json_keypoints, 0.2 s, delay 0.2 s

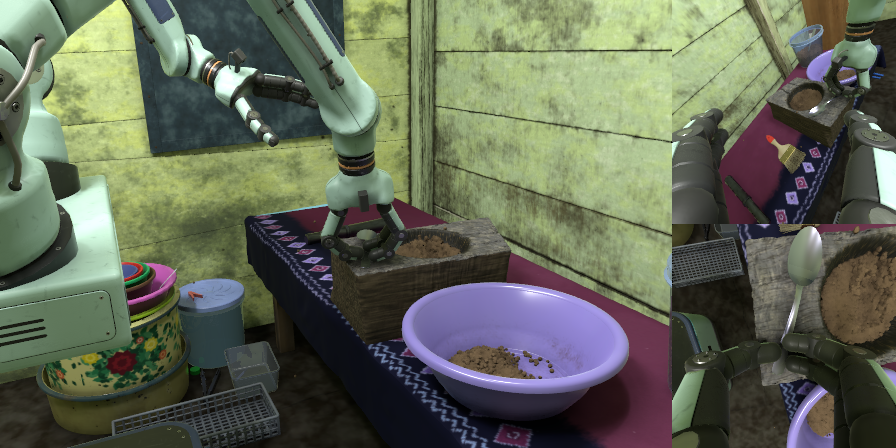R 592 68 151, 16 21 -97, 95 -29 9, 2, tips 0 -15 159, 15 7 158, -15 13 161. L 560 338 376, 67 -58 -46, -74 -58 -34, 152, tips 0 92 177, 15 -91 178, -15 -91 178. Camera 186 -807 519, 35 88 -30, 92 -38 -4
{"right": {"points": [573.1, 43.0, 267.1, 581.6, 71.2, 150.3, 602.6, 64.8, 152.3], "thumb": [0.0, -14.5, 159.3], "index": [15.2, 7.3, 158.4], "middle": [-15.2, 12.7, 160.7]}, "left": {"points": [478.8, 406.7, 431.8, 496.1, 287.4, 346.3, 623.0, 387.7, 405.6], "thumb": [0.0, 92.1, 176.5], "index": [15.2, -90.6, 178.0], "middle": [-15.2, -90.7, 178.0]}}

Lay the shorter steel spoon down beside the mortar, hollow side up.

{"right": {"points": [573.0, 43.1, 267.1, 581.0, 71.6, 150.2, 603.3, 64.8, 152.4], "thumb": [0.0, -15.5, 159.3], "index": [15.2, 7.6, 157.6], "middle": [-15.2, 13.7, 160.8]}, "left": {"points": [478.6, 406.8, 431.9, 495.9, 287.5, 346.5, 622.8, 387.9, 405.8]}}
